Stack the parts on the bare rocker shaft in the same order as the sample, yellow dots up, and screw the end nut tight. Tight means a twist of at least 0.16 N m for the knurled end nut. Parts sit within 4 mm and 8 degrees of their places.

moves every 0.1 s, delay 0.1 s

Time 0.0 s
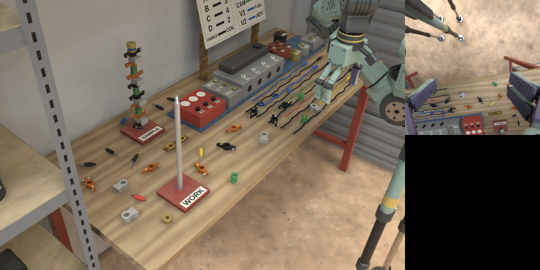C538 R590644485500600500423500437120e597626564

hold
R500497500
R500491500e500491500
R500482500e500482500
R500475500e500476500
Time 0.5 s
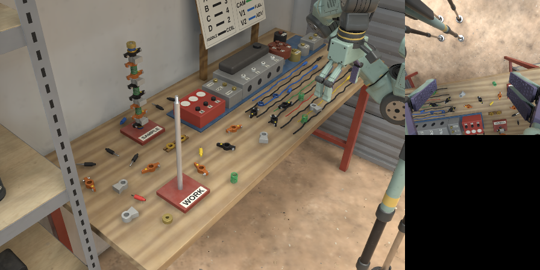C538 R590641485500600500423500437120e598625563

R500473500e501475499
R500474500e501476499
R500478500e500478500
R500480500e500479500
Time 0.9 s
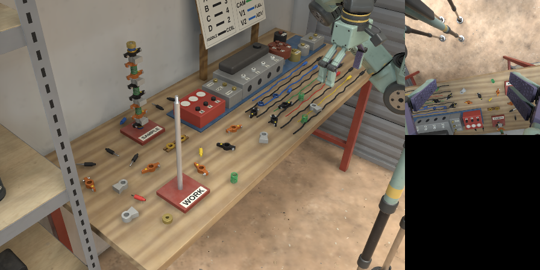C538 R590630485500600500423500437120e598615563

R500483500e499480501
R500491500e499487502
hold
hold
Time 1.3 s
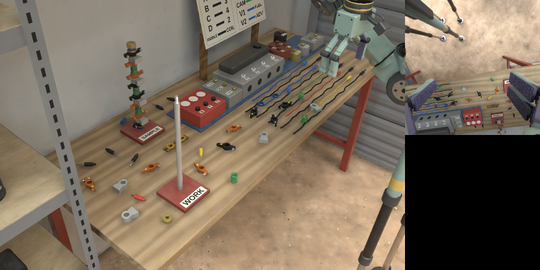C538 R590625484500600500423500437120e598607563

hold
hold
R499504506499506500460
R498510515498512499460
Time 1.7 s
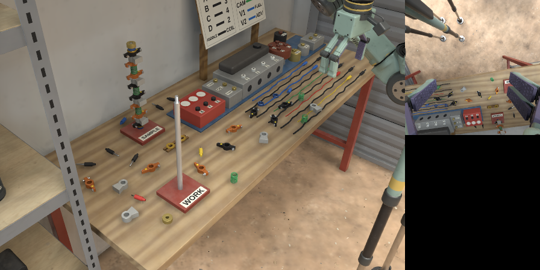C538 R590625485500600500422500437120e598607564

R497521531497518498460
R496530544496522498460
R495536553495524499460
R495536556496524499460
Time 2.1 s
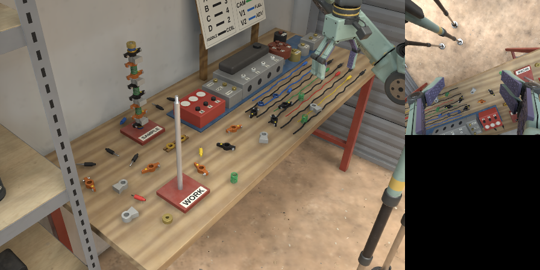C538 R589635499501600495408499461095e603613577

R495536556496523499460
R495535556497522500460e553527549
R495537558497522500468e562524544
R496535557497521501500e569517535
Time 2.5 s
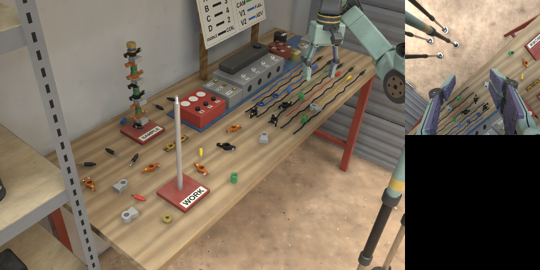C538 R587650522499599489400498493059e620627600

R496536558496522501500e565523528
R495536559497523501500e567519522
R495536558497522501500e564517514
R495535558498522502500e558521510
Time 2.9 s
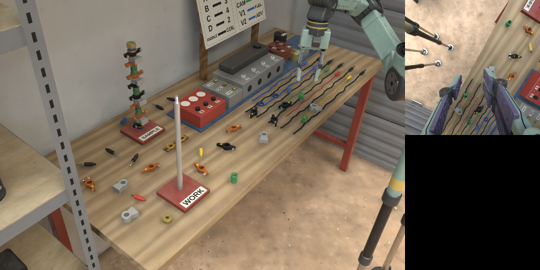C538 R585665546494599484403498524040e647636613

R496535559498522503500e550529507
R495535558498522503500e542531504
R495536559498522503500e540530501
R495536558498522503500
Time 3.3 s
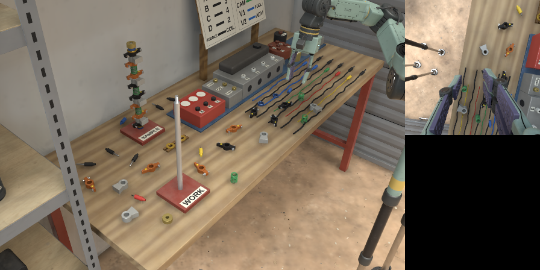C538 R583680570485598483415496553040e668647616

R495536559498523503500
R495535557498523503500
R495536558499523504500
R495537558500524504500
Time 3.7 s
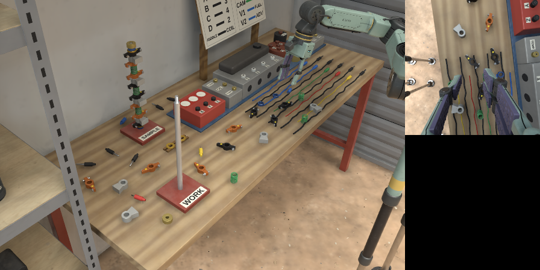C538 R582695593476596485437496577040e681658614

R495537558500525504500
R495537556500525504500
R496539555500527505500
R496539550501528505500
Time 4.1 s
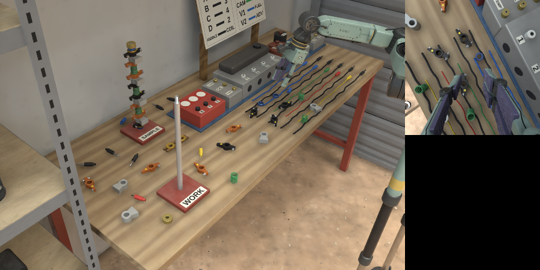C538 R580710617468594494467495594040e688667612

R497533537501524504500
R497522521501518503500
R498510508501510502500
hold
